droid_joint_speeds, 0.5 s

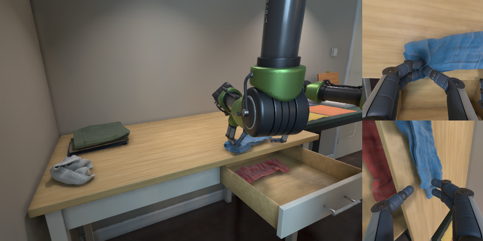R joints -11 -18 111 2 -88 10, 447 -154 868, 70 6 -71, 71 -1 70, 36, tips 0 -27 145, 12 26 146, -12 26 147. L joints -19 -3 96 41 -72 101, 463 13 858, 16 -8 -98, 1 -100 9, 0, tips 0 7 142, 12 -7 144, -12 -9 145. Torso joints 721. Base. Camera -201 533 1184, 90 -36 -26, -38 -92 -5

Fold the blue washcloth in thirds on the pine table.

[0.01, 0.14, -0.18, -0.03, 0.06, -0.11, 0.72, 0.000, 0.000, 0.000, 0.000, 0.000, 0.000, 0.000, 0.000, 0.000, 0.00, 0.00, 0.00, 0.00, 0.00, 0.00, 1.00, 0.000, 0.000, 0.000, 0.000, 0.000, 0.000, 0.000, 0.000, 0.000, 0.000, 0.000, 0.000, 0.000]
